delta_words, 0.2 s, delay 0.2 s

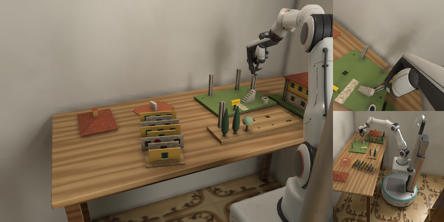R 419 457 1286, 0 100 1, -41 -1 91, 0, tips 22 56 175, 24 74 176, 9 62 103, -14 57 92, -30 56 83. Base. Camera 621, -1 46 89, 100 3 0

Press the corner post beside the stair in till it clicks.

R down 14 tipaway 0 open 1t500498501i499506502m500500502r500500502l501500502
